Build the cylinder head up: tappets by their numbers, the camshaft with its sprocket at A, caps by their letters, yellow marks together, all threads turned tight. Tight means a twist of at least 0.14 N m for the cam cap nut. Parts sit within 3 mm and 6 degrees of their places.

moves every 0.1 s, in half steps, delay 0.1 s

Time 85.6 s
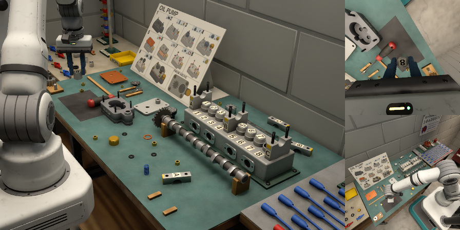C529 R418648585500600500400500496029e419533511

R609490432498488499500
R610490431498488499500
R610490431500488500500
R609490432500488500500
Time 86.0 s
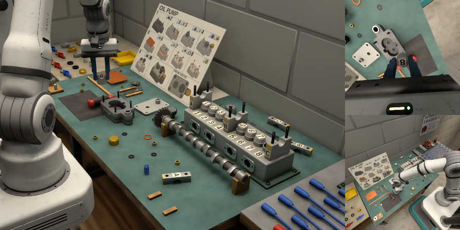C529 R441646571500600500401500487029e428528501

R609490432499488497500
R612488431499488497500
R612488431498488499500
R612490431498488499500
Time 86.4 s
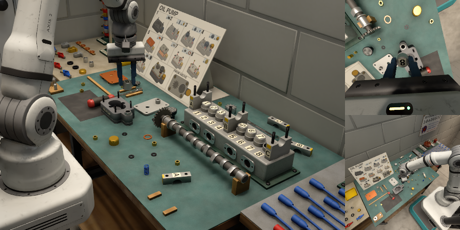C529 R466643556500600501403500477029e436525492

R611490433498488499500
R611490433501488498500
R611490433501488498500
R611490433498488499500
